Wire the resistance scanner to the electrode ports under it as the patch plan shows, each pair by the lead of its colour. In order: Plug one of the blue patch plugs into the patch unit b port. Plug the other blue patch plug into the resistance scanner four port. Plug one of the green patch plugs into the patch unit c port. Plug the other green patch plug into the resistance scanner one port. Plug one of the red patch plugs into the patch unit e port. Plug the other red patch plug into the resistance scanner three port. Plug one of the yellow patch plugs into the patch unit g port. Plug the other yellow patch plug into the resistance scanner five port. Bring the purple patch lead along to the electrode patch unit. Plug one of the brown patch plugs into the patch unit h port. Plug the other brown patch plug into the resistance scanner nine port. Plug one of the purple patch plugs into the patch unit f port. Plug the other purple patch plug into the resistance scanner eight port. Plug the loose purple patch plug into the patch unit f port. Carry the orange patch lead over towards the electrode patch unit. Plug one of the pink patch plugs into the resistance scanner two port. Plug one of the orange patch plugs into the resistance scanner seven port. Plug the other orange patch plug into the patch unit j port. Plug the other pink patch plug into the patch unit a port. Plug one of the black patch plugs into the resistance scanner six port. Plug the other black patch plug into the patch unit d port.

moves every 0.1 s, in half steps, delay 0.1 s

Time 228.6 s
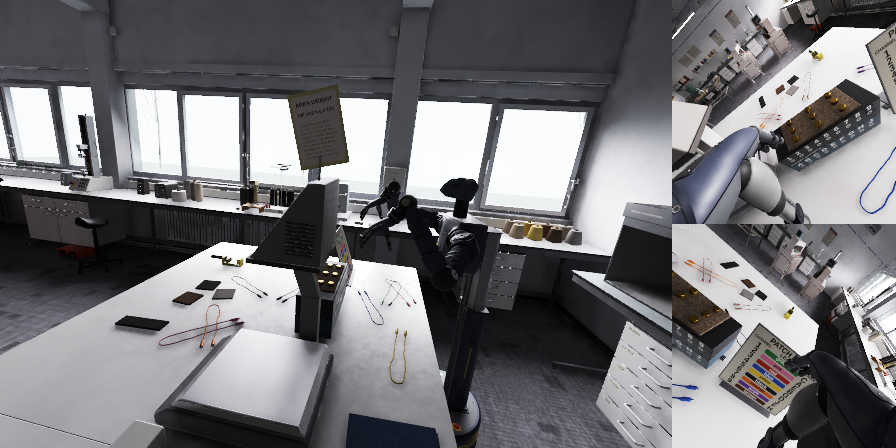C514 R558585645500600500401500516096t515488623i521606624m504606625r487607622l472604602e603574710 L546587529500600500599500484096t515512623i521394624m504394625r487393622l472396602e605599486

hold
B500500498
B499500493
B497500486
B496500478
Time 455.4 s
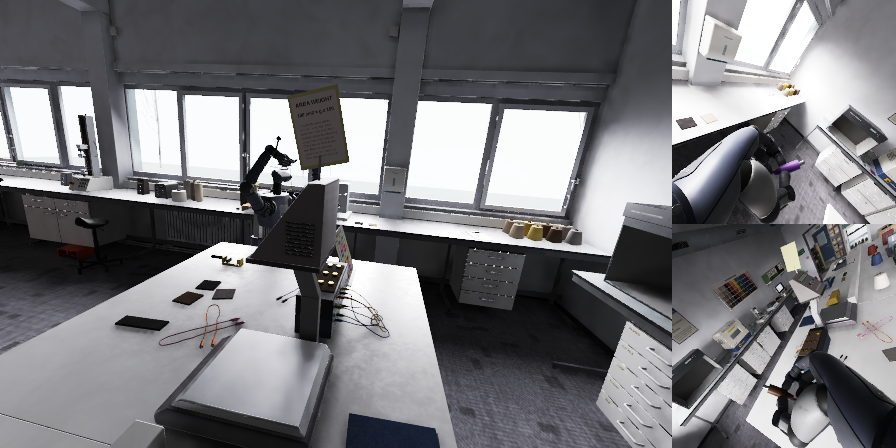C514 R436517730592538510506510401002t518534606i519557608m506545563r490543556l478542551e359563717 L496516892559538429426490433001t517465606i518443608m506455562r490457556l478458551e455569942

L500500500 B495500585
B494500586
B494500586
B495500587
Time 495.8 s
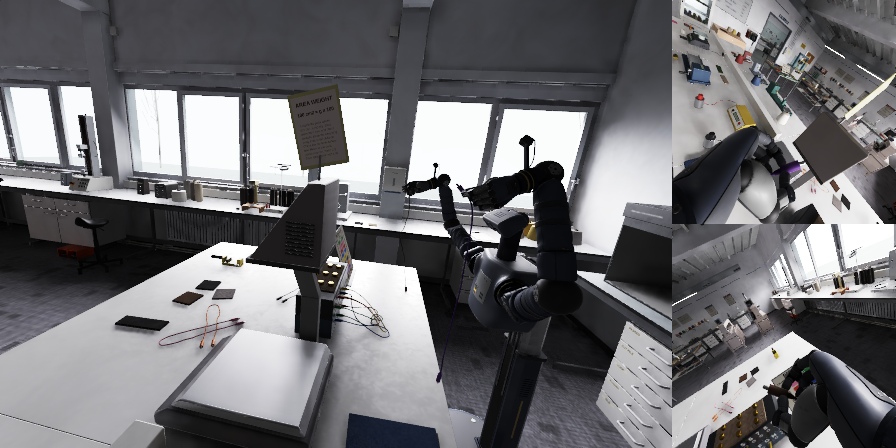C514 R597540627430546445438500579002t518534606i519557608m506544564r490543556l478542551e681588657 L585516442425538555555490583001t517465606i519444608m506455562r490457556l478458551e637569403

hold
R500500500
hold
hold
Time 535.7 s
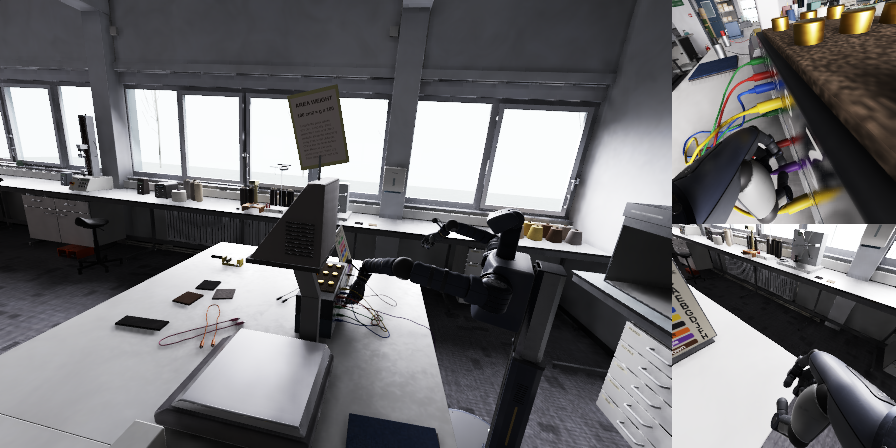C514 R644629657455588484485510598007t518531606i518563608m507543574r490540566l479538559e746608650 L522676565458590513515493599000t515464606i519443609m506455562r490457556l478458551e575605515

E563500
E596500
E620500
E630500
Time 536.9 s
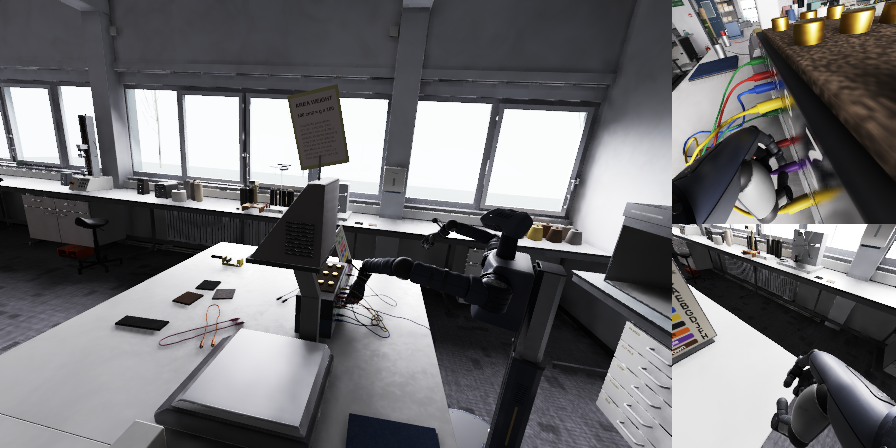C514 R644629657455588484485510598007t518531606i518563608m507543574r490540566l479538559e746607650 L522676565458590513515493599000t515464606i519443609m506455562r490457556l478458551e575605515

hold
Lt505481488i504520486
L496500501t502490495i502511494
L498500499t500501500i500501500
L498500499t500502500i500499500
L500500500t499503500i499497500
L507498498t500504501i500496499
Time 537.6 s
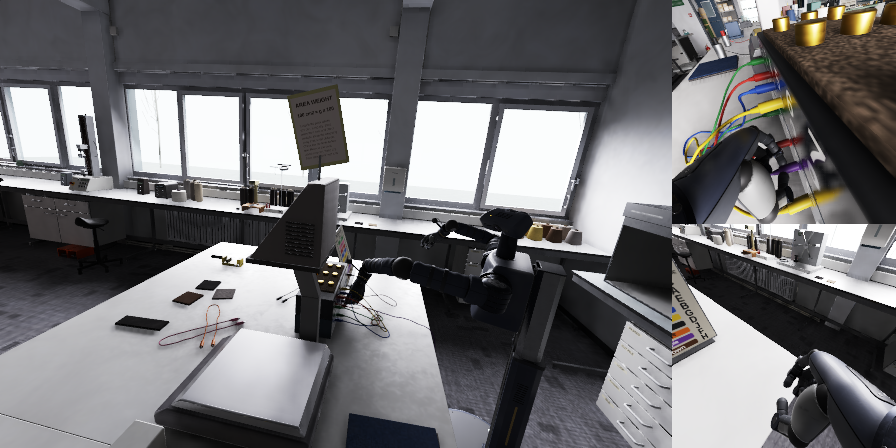C514 R644629657455588484485510598007t518531606i518563608m507543574r490540566l479538559e746607650 L522676565458590513515493599002t515465606i519442609m506455562r490457556l478458551e574605515

L523494495t500504500i500496499
L552486490t500504500i500496500
L579476485t501500500i499497500m500501503r500502502l500501502
L594466477500502500500i499499500m500501506r500501504l500501503
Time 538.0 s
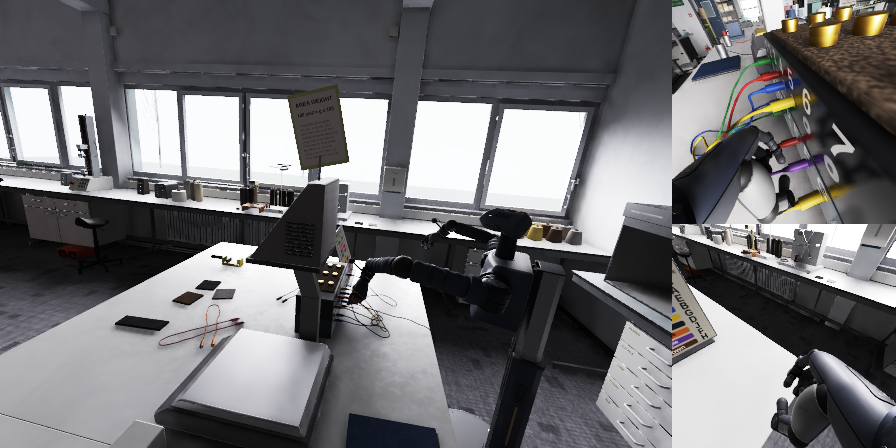C514 R643629657455588484485510598007t518531606i518563608m507543574r490540566l479538559e746608650 L528675564458590513516493599008t515469606i519438608m506455562r490457556l478458551e574602512

L600460473500506500500t502499500m500500507r500503504l501502506
L588448464497518503500m500500506r500501506l501501504
L570434454494530504500t501500500m500500506r500500504l500500503
L548424438496538505500m500500502r500500504l500500502
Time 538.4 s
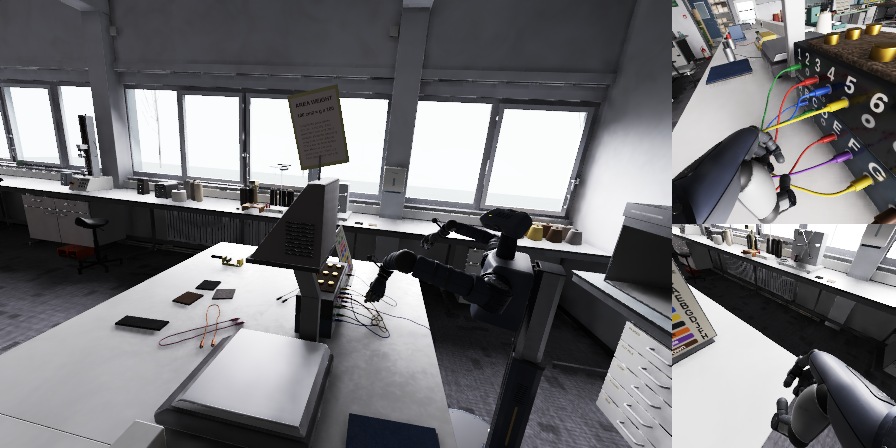C514 R644629657455588484485510598007t518531606i518563608m507543574r490540566l479538559e746608650 L548666558457589516523494597008t517469606i518437608m506456570r490460561l478460556e573592504

L528424423497544503500m500500502
L506434409498542499500m500500502r500500502l501500502
L487444401501540498500m500500502
L480450398503538497500r500500501l501500501
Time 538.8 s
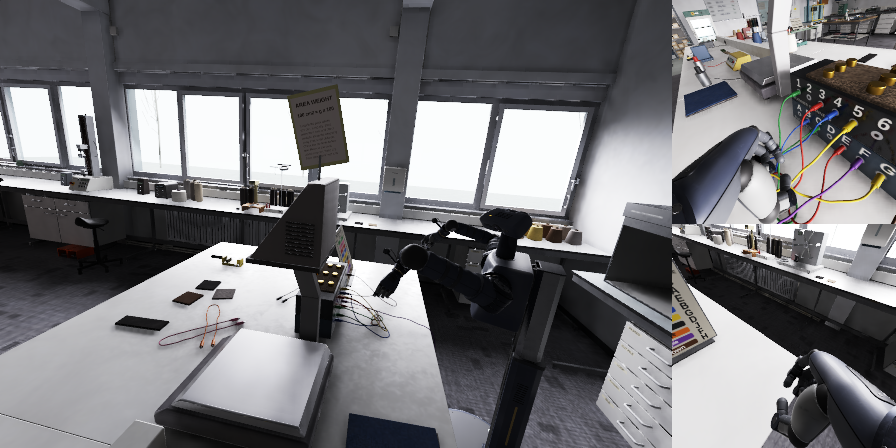C514 R644629657455588484485510598007t518531606i518563608m507543574r490540566l479538559e746608650 L555650543461588527551496586007t517469606i518437608m506456573r490460565l478460558e573580480

L480452398503538497500l500501501
L482452399501538498500
L483452401501540498500
L485456413503546497500
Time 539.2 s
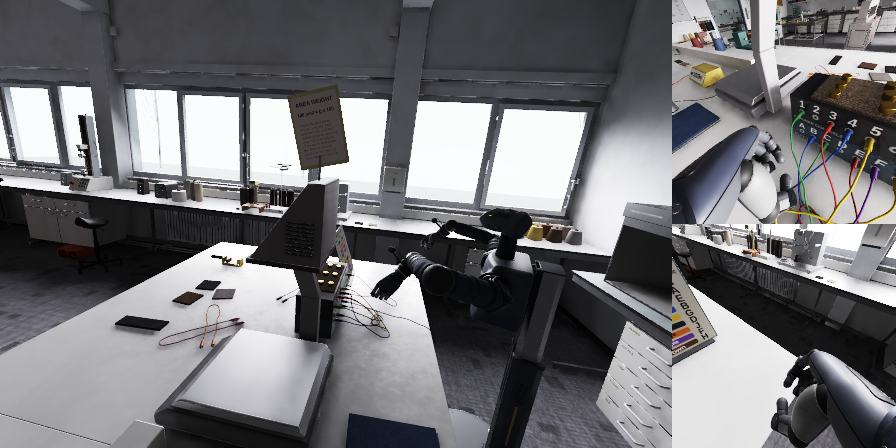C514 R643629657455588484485510598007t518531606i518563608m507543574r490540566l479538559e746608650 L551639521473588539574494567007t517469606i518437608m506456574r490460566l478461560e583585440

L489460427503550497500
L493470447501542498500
L496480467499532497500
L498490487499518497500
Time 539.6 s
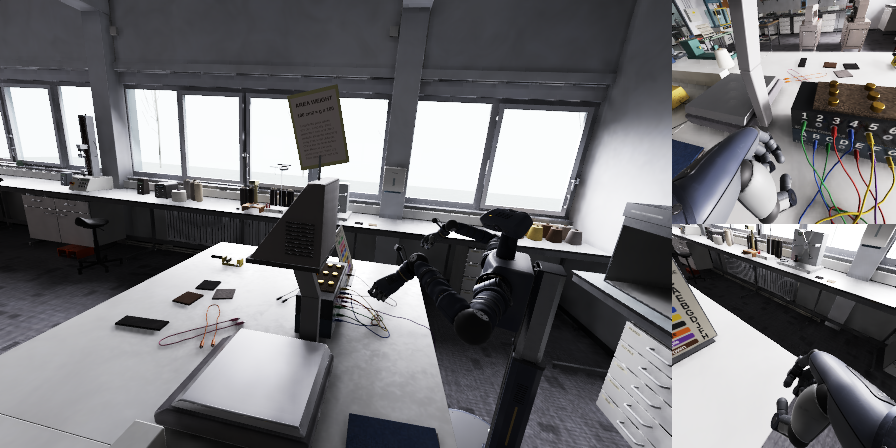C514 R644629657455588484485510598007t518531606i518563608m507543574r490540566l479538559e746608650 L549630505489588547592491538007t517469606i518437608m506456574r490460566l478461560e599605416

L499496497500506500500
hold
hold
hold
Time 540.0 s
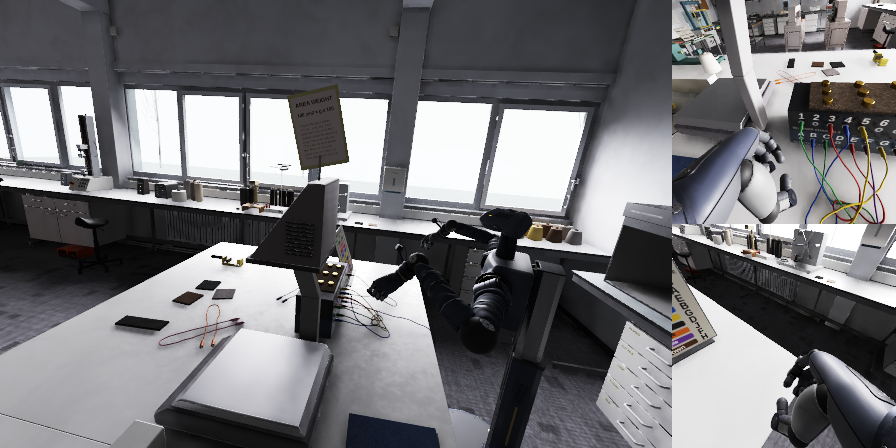C514 R644629657455588484485510598007t518531606i518563608m507543574r490540566l479538559e746608650 L549629503494588548595490531007t517469606i518437608m506456574r490460566l478461560e601608414

hold
B500500504
B500500515
B500500531
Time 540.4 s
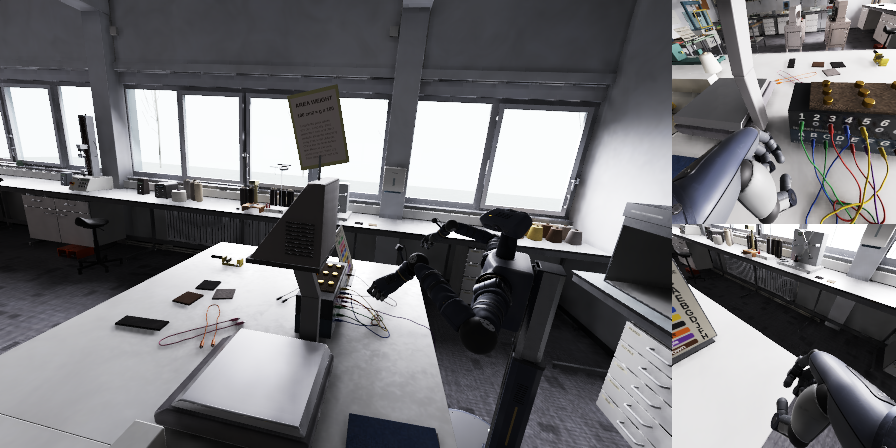C514 R643629657455588484485510598007t518531606i518563608m507543574r490540566l479538559e746607650 L549629503493588547595490531007t517469606i518437608m506456574r490460566l478461560e601608414

R497498497 L499500496 B500500547
L500500494 B500500559
R497500497 B500500566
L501500498 B500500569
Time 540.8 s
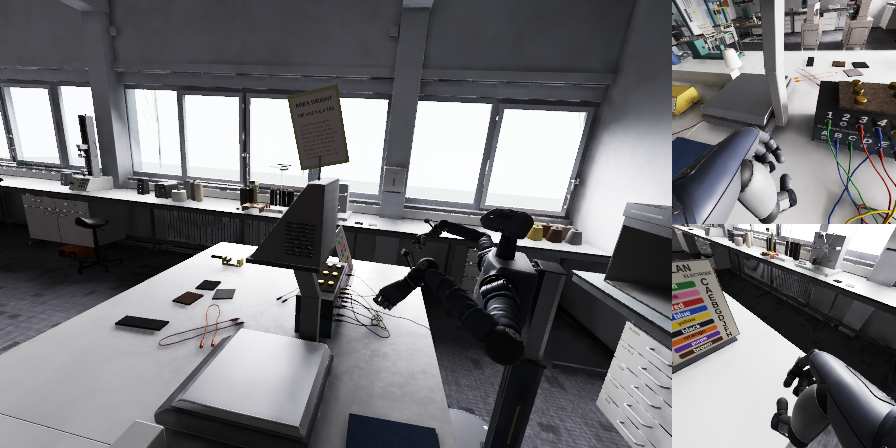C514 R626629649457588478472510596007t518531606i518563608m507543574r490540566l479538559e729607656 L553629484487588546590490543007t517469606i518437608m506456574r490460566l478461560e616609403

B500500567
B500500562
B500500552
B500500540
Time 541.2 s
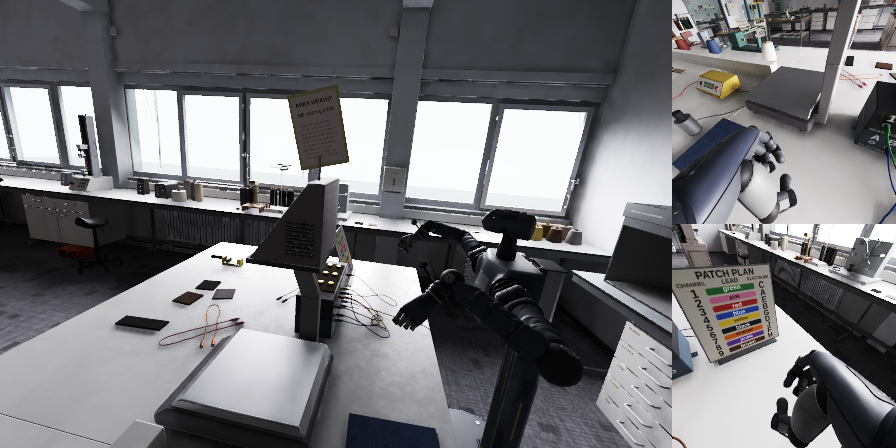C514 R601629633463588470454510588007t518531606i518563608m507543574r490540566l479538559e700607660 L563629456478588543579490560007t517469606i518437608m506456574r490460566l478461560e641609389

L500500503 B500500524
R502500504
R503500506 L499500504
hold
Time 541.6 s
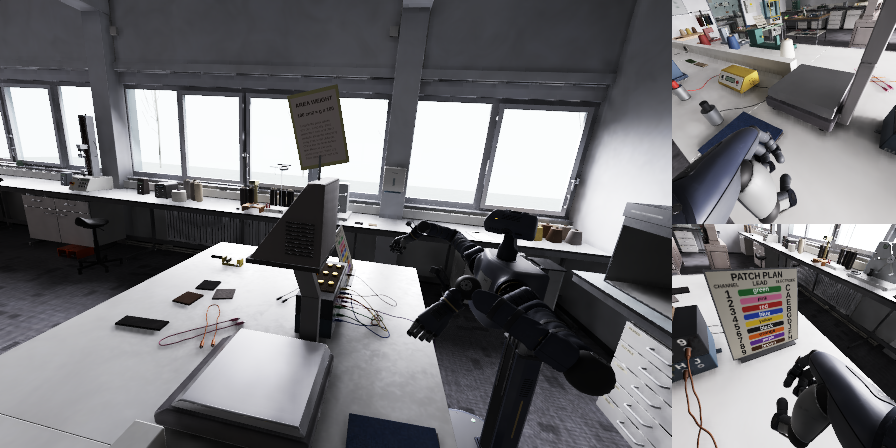C514 R592629624465588468446510584007t518531606i518563608m507543574r490540566l479538559e689607660 L569629445475588541574490567007t517469606i518437608m506456574r490460566l478461560e652609386

hold
hold
hold
E488500
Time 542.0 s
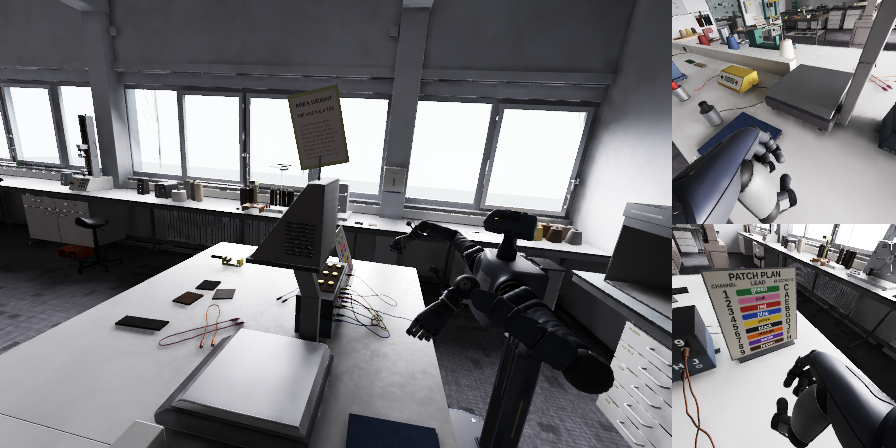C514 R593629625465588467447510584007t518531606i518563608m507543574r490540566l479538559e689608660 L568629446475588541574490566007t517469606i518437608m506456574r490460566l478461560e652608386

E463500
E430500
E399500
E378500
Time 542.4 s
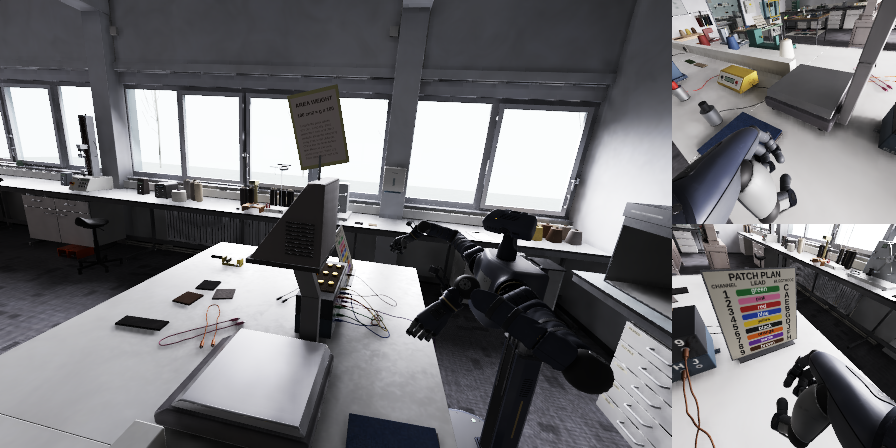C514 R593629625465588467447510584007t518531606i518563608m507543574r490540566l479538559e690608660 L568629446475588541574490566007t517469606i518437608m506456574r490460566l478461560e652608386

E370500
E379500
E402500
E437500
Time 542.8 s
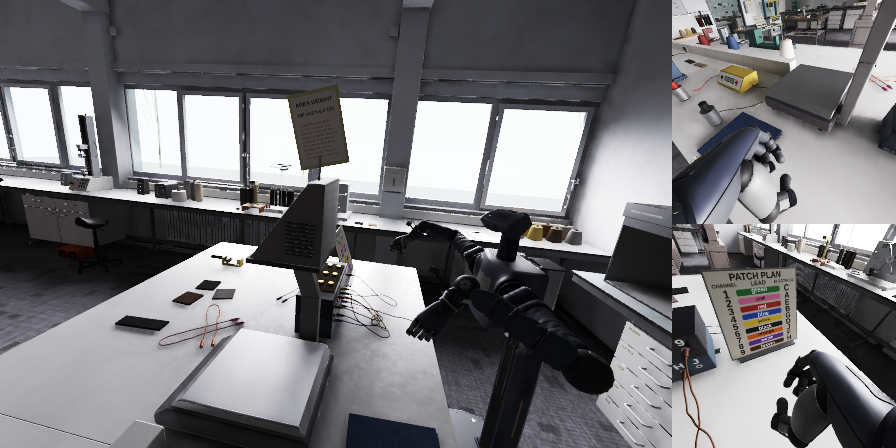C514 R593629625465588467447510584007t518531606i518563608m507543574r490540566l479538559e689608660 L568629446475588541574490566007t517469606i518437608m506456574r490460566l478461560e652608386

hold
hold
hold
hold
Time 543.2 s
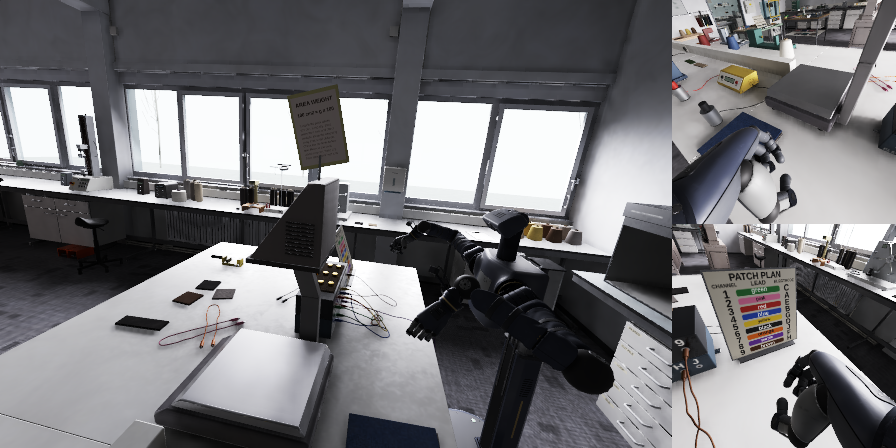C514 R593629625465588467447510584007t518531606i518563608m507543574r490540566l479538559e689608660 L568629446475588541574490566007t517469606i518437608m506456574r490460566l478461560e652608386

hold
hold
R501502494502512500500
R502504486504526501500
R503508475504542501500
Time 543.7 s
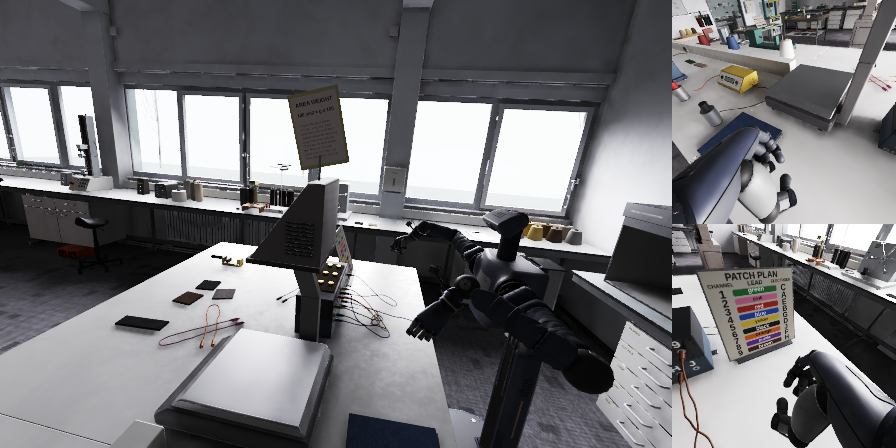C514 R593629624463588470452509587007t518531606i518563608m507543574r490540566l479538559e689606660 L568629446475588541574490566007t517469606i518437608m506456574r490460566l478461560e652608386

R504512469506554501500
R505512465508560499500
R503512463506560501500e397404458
R503514461506560501500
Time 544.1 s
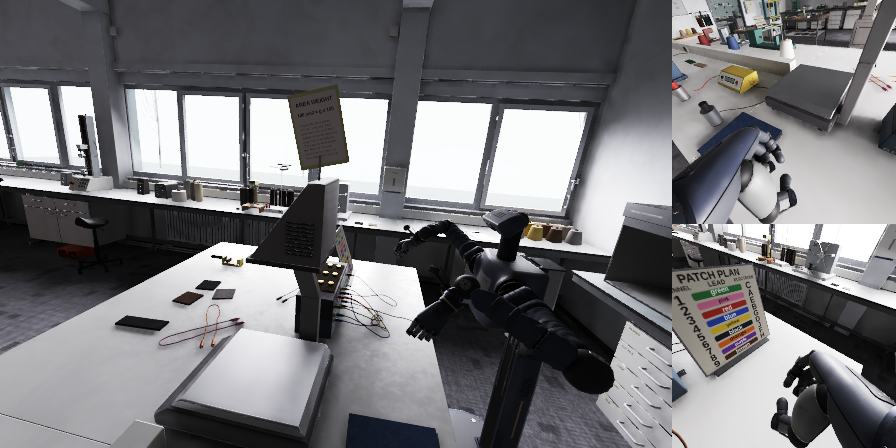C514 R593631619454589492490504599007t518531606i518563608m507543574r490540566l479538559e674592657 L568629446475588541574490566007t517469606i518437608m506456574r490460566l478461560e652608386

R504516459506560499500
R503518449504560499500e386432419
R503522439502560500500e393432402
R506526426502560500500e399438387
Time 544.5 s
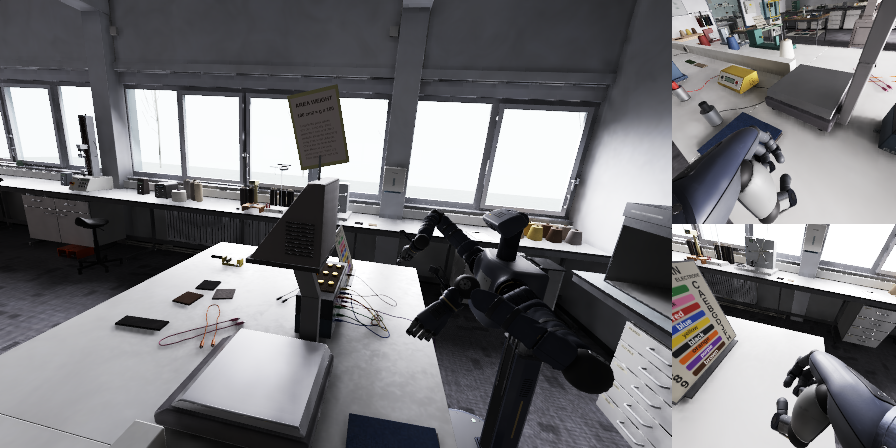C514 R594635610456588516534500594007t518531606i518563608m507543574r490540566l479538559e650575643 L568629446475588541574491566007t517469606i518437608m506456574r490460566l478461560e652608386

R507528418500560500500e405466386
R506528414498560500500e415494401
R506530416498560500500e425512414
R507532418498560500500e434520420
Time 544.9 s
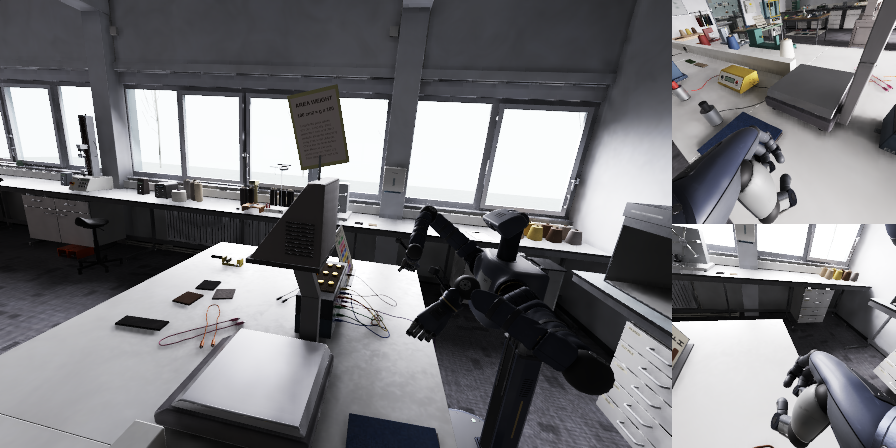C514 R596641592467588535572500569007t518531606i518563608m507543574r490540566l479538559e629567620 L568629446475588541574490566007t517469606i518437608m506456574r490460566l478461560e652608386

R505532419498560500500
R504530417496560501500
R504530417496560501500
R503530419498560500500e464544459
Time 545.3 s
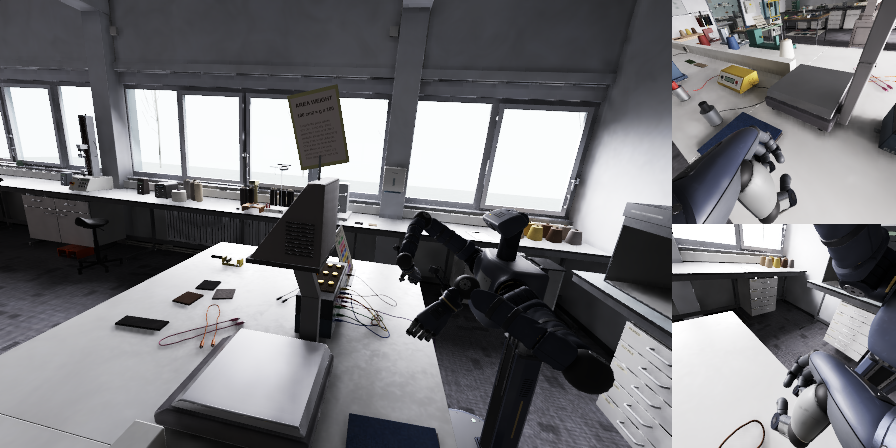C514 R598648575486588546595500530007t518531606i518563608m507543574r490540566l479538559e617572604 L568629446475588541574490566007t517469606i518437608m506456574r490460566l478461560e652608386

R503532419498562500500
R503532421496562501500
R503530423496560503500
R502530431498560502500e483542494
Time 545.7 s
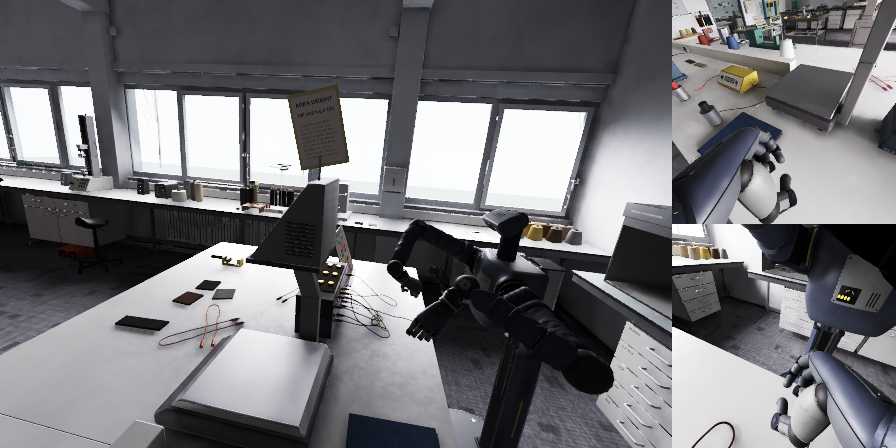C514 R600655557507588547599500485007t518531606i518563608m507543574r490540566l479538559e610581594 L568629446475588541574490566007t517469606i518437608m506456574r490460566l478461560e652608386

R502532443498562500500e486548512
R500534456496562501500e492546529
R497532466496560503500e497540539
R498532474498560502500e503542552
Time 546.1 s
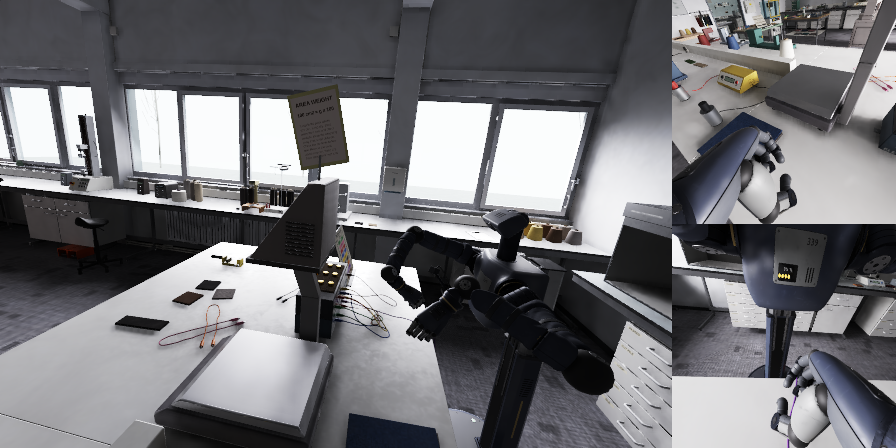C514 R601662544527588540583500444007t518531606i518563608m507543574r490540566l479538559e606590595 L568629446475588541574490566007t517469606i518437608m506456574r490460566l478461560e652608386

R499532478498562502500e508534555
R499532478498562502500e511522551
R499530480498560502500
R500524484498548502500
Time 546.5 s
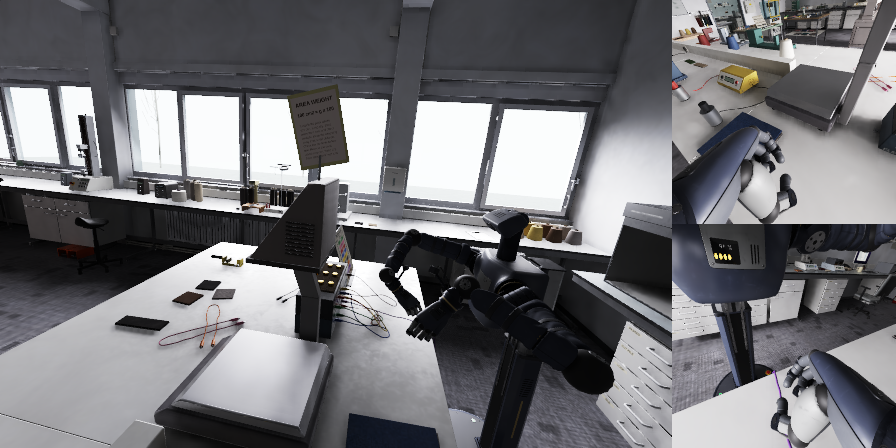C514 R602669538541588524549501413007t518531606i518563608m507543574r490540566l479538559e608597604 L568629446475588541574490566007t517469606i518437608m506456574r490460566l478461560e652608386

R499516490498534500500
R499510494498518500500
hold
hold
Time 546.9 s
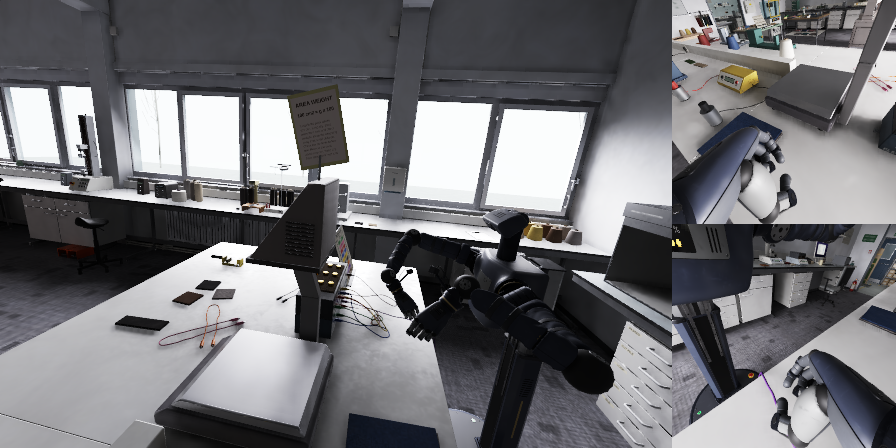C514 R602672535545588514530500404007t518531606i518563608m507543574r490540566l479538559e610598610 L568629446475588541574490566007t517469606i518437608m506456574r490460566l478461560e652608386

hold
R516512496504500501500t499495501i499505500
R529526490510500503500
R536530485513500504500t500496500
R532530485511502505500
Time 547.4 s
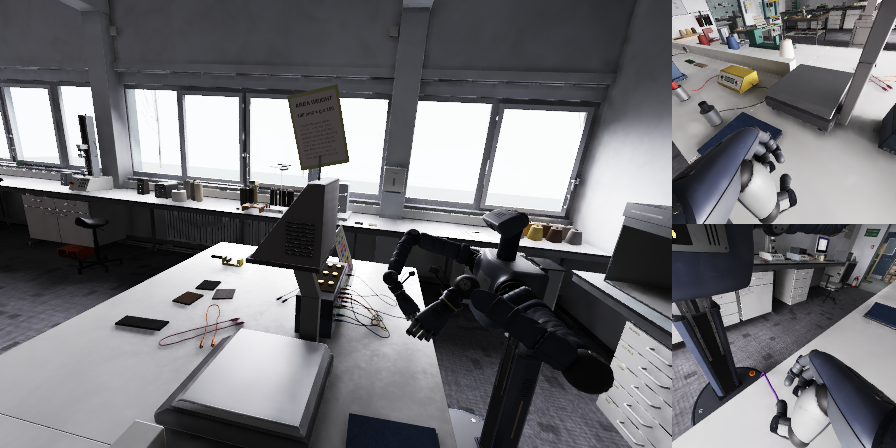C514 R605675534544588517530504405012t517527607i517566608m507544574r490540566l479538559e609598609 L568629446475588541574490566007t517469606i518437608m506456574r490460566l478461560e652608386

R521534491
R508534497502500502500
R500528502
R498520500
